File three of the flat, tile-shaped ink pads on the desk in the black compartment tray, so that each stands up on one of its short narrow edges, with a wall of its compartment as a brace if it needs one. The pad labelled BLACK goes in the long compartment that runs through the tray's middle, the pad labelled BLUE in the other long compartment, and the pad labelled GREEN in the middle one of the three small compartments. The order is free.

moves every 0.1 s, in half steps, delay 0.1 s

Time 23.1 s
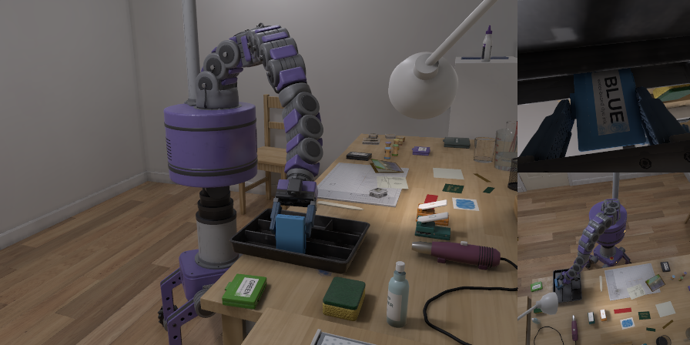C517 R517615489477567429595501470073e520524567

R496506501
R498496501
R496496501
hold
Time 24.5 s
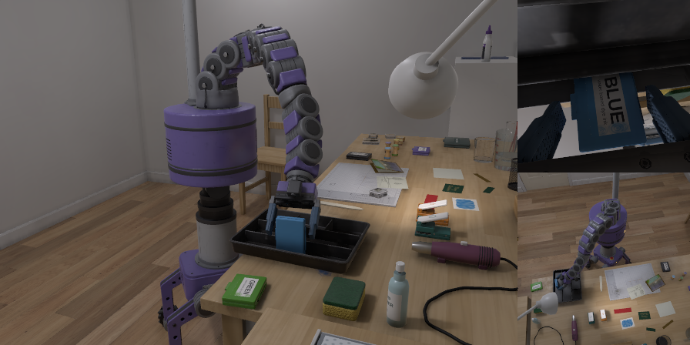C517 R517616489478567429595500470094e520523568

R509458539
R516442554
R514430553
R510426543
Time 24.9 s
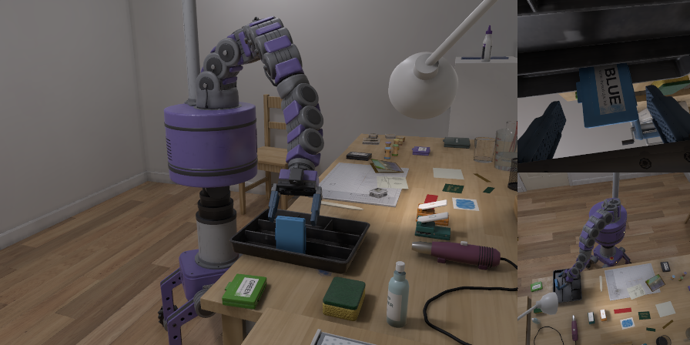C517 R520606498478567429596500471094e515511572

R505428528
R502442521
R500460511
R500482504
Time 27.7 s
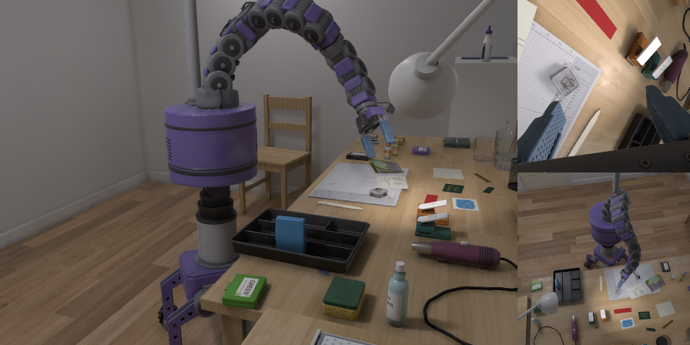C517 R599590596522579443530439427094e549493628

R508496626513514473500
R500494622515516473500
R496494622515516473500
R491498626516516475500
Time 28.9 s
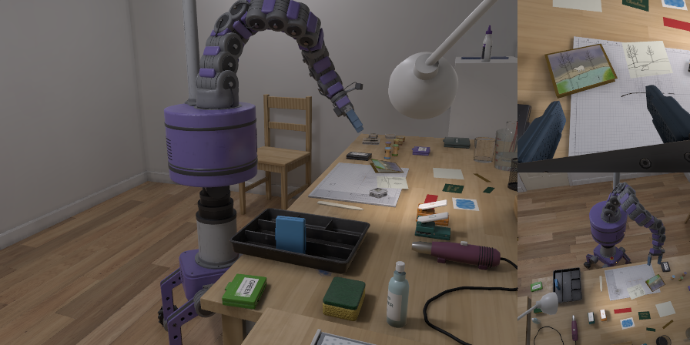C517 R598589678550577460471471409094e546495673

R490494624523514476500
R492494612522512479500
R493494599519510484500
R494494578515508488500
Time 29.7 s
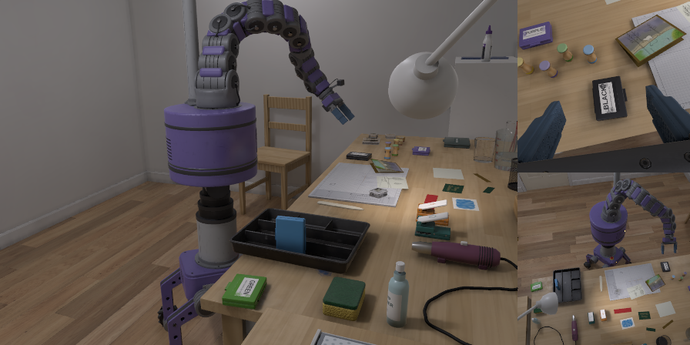C517 R596588715561573469454500411094e540496701

Re514468542
hold
hold
hold
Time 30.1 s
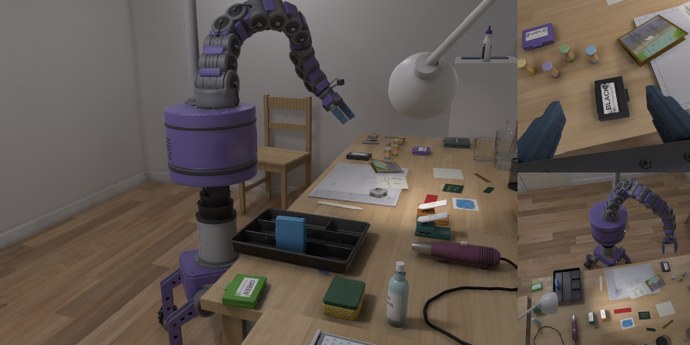C517 R596589715561573469454500411094e542492706

hold
hold
R499496496
R500496494
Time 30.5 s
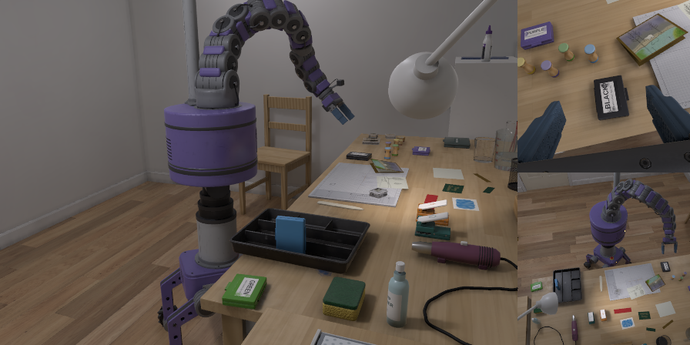C517 R596588715561573469454500411094e542492705

hold
R500498496
hold
hold
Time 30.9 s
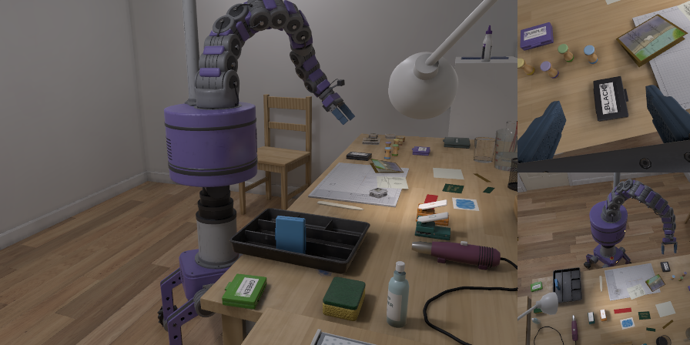C517 R596588714561573469454500411094e542492705

R506524493
R515554490
R522580489
R524590489500500500500
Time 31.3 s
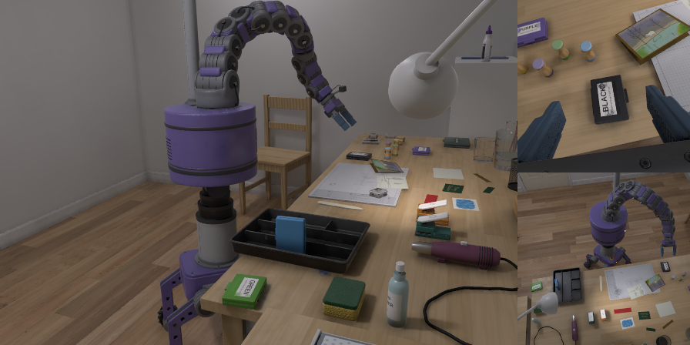C517 R599600713561573469454500411094e544501708

R517588489
R510576494
R505558496
R499544498
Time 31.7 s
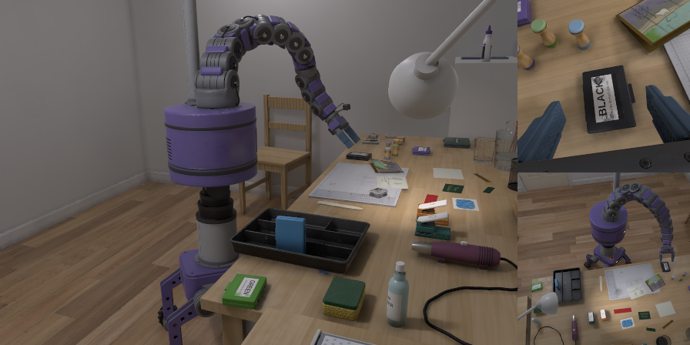C517 R602617711560573468453499412094e545516715

R500520500
hold
R499496496
hold
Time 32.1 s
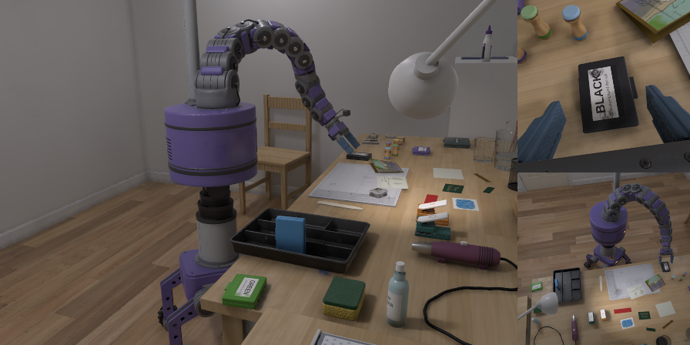C517 R602620711560573468454500411094e545519716

R499500496
R500514496
R502526495500500500493
R501524497
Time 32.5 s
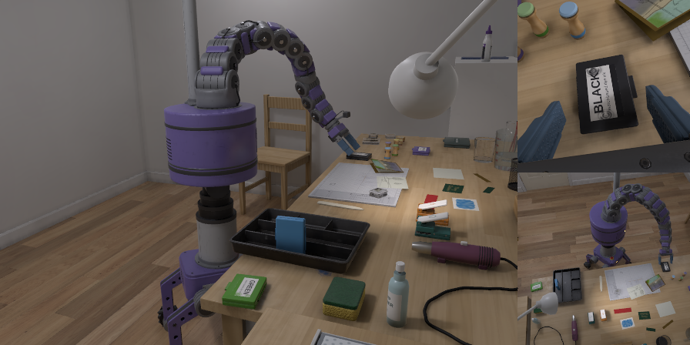C517 R603624711560573468453500411090e545522718

R497516499
R495508498
hold
hold
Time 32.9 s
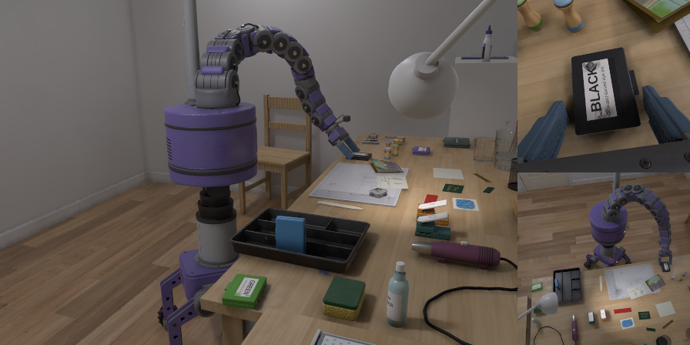C517 R602626711560573468454500411087e544525719

R499498498500500500475
hold
hold
hold
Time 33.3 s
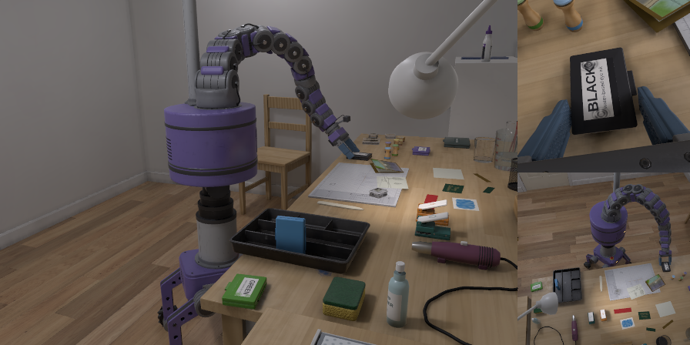C517 R603626711560573468454500411068e544525719

hold
hold
R499494496500500500492
R499480496
R499460496
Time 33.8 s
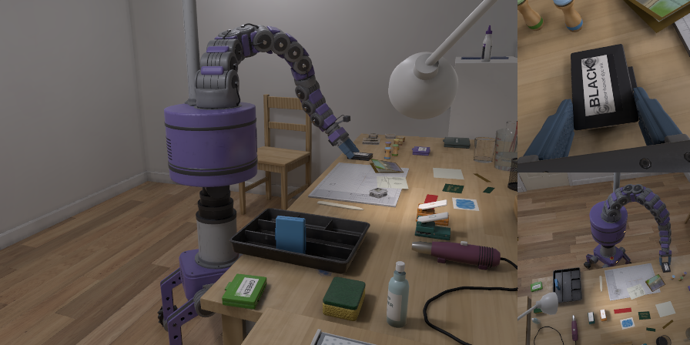C517 R602626711560573468454499411068e544523718

R499430496
R499406498
R500394496e508414465
R499398498e502420471
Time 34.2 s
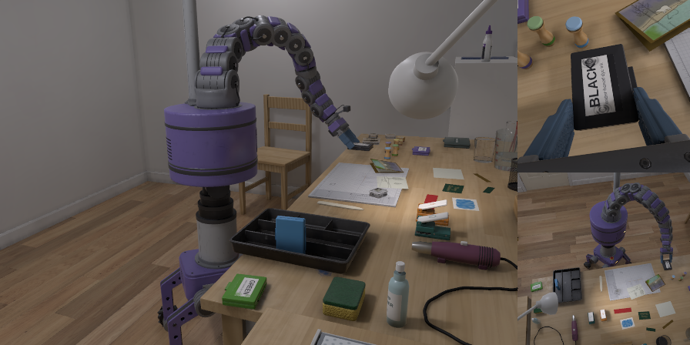C517 R602610711560573469454500411068e546507709

R502414495e500434477
R499440498
R499468498
hold
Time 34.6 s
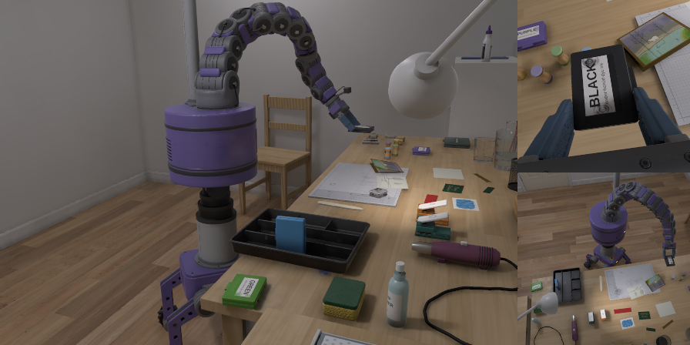C517 R602594711560573469454500411068e545497705

hold
hold
R499494496
hold
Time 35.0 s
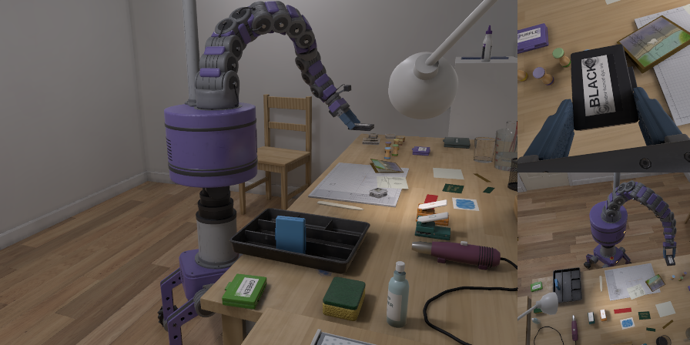C517 R602594711560573468454500411068e545497705

R500496483496498501500
R501494459491496505500
R502490428485492512500
R502486400481488518500
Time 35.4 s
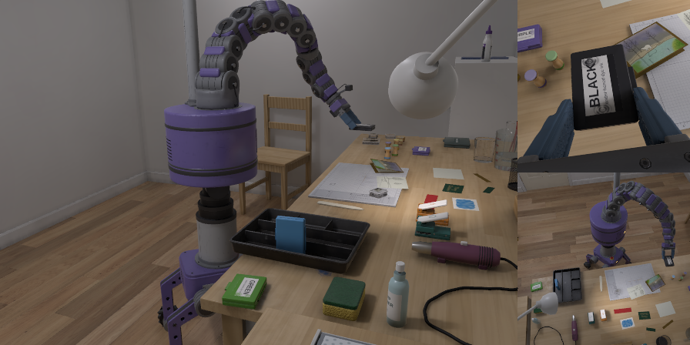C517 R603593703558574466457492410068e547495699

R502486383479484523500
R499488376476484526500
R501488375475484525500
R504486376477484524500
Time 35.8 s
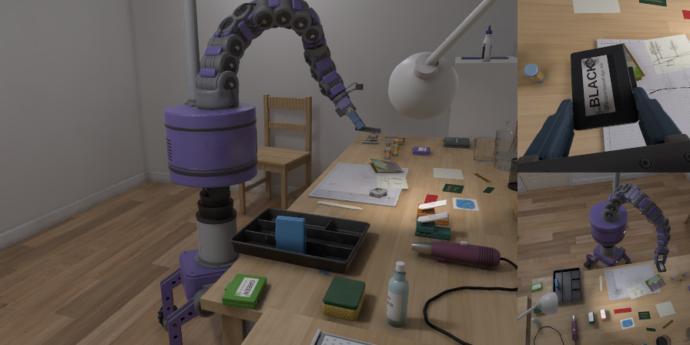C517 R603591677549577459473470409068e552491679

R502488377478484526500
R499490376479484528500
R501492375480482527500
R502492377480482527500
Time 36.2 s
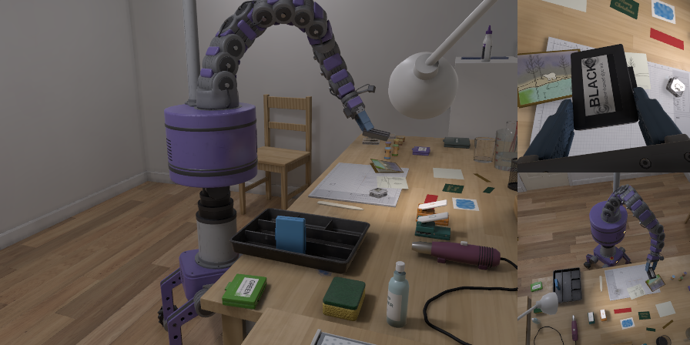C517 R604589650539579453493452413068e554488661

R500494378481482529500
R496496379483482528500
R489496378483482528500
R477496380484482530500
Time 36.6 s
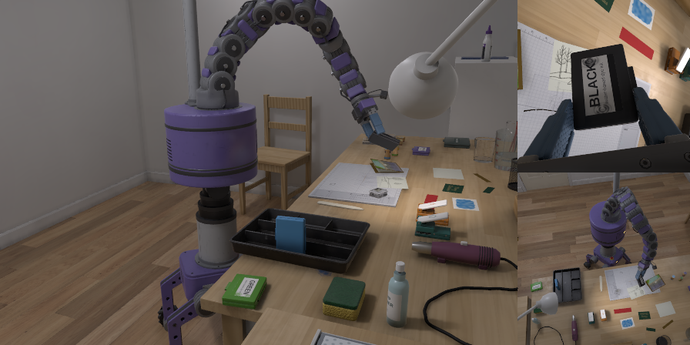C517 R604589623528580447516442420068e555488645

R464496385484482532500
R452496388486482531500
R441496392486482531500
R430496396488482530500
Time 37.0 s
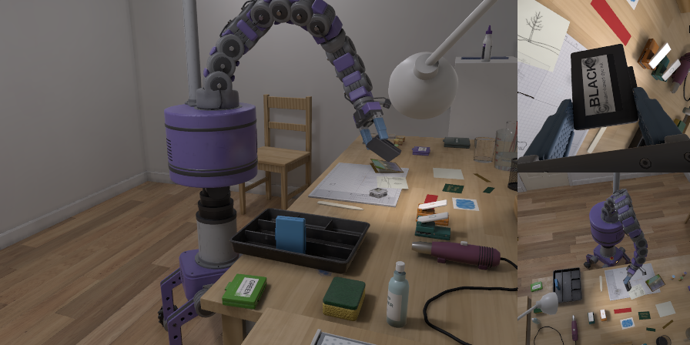C517 R594589597517580442541441430068e552487630

R422498404489482532500
R417498408489482532500e482490449
R416496410491484531500
R414498411491484533500
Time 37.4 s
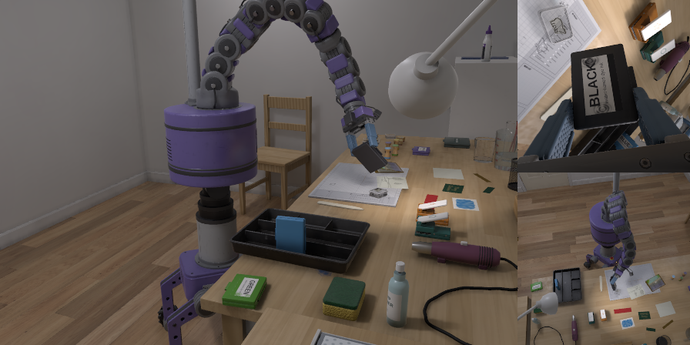C517 R577589576506578438563449442068e546486616

R414498411494484534500
R416498410494484534500
R416500410494484534500
R414500411496484534500
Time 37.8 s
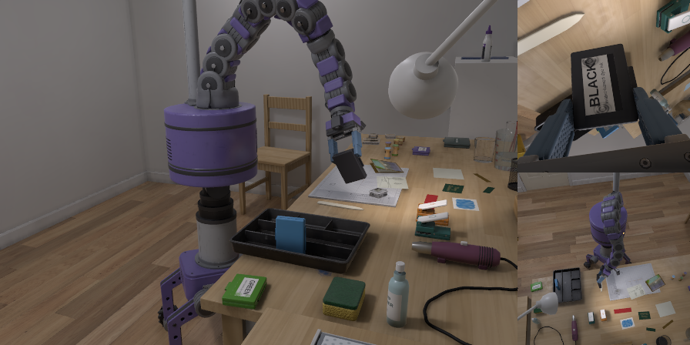C517 R558590556494576435582466453068e539487603

R416500410496484534500
R416504410496486534500e481516450
R421508419498488533500
R435510431500488528500
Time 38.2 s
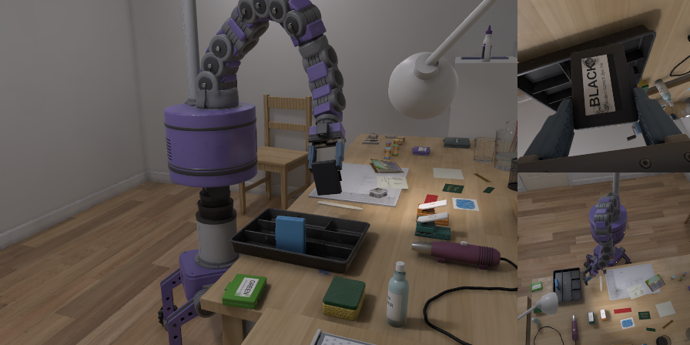C517 R541591536483572432592488464068e533490591

R451514450500490522500
R467520470500492517500
R483518485500496511500
hold
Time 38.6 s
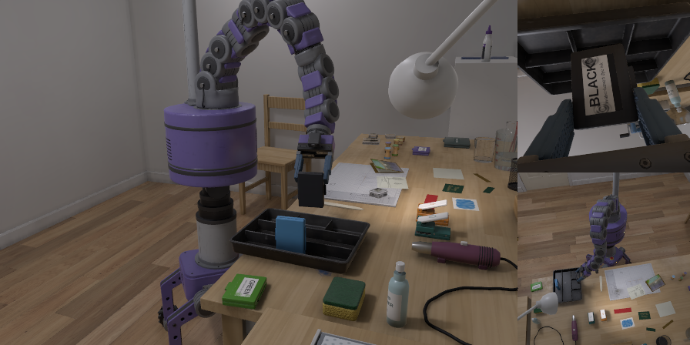C517 R533596528477569432595501469068e532496585

R498496501
hold
hold
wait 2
R495496504
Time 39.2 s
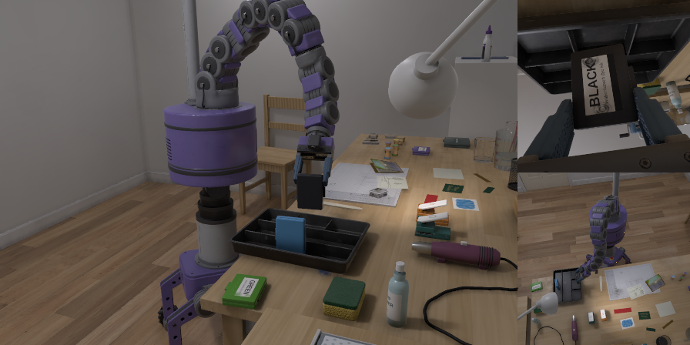C517 R533596528477569431595501469068e532496585

R496496506
hold
hold
R497496497
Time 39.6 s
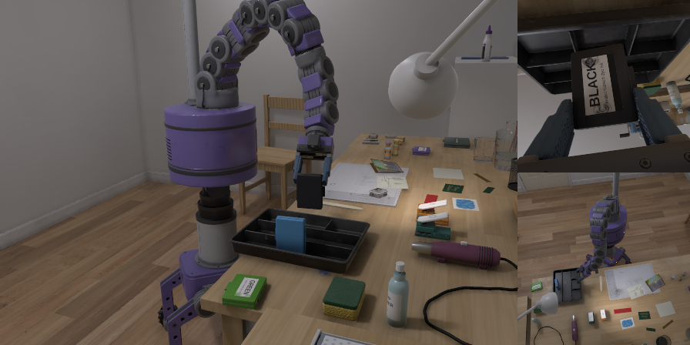C517 R533596529477569431595501469068e532496585

R490496480
R482496460
R477496447500498500500
R476498443
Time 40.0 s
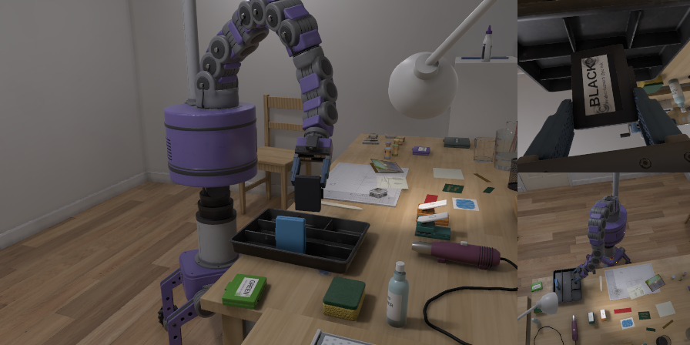C517 R530596521477569432595501469068e528496580

R475498441
R475500441
R481514450
R486532463
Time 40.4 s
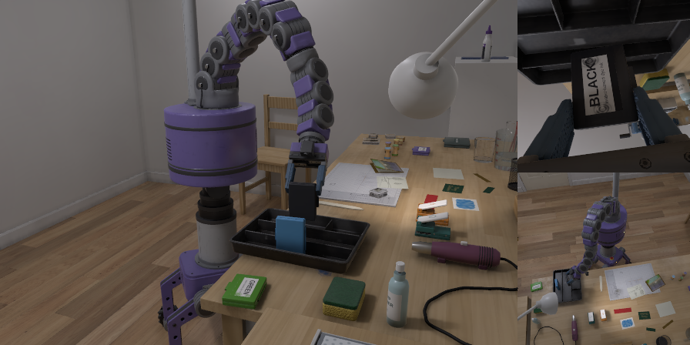C517 R525598508477569432595501469068e524500573

R493540481
R497542497
R497534503
R499520503
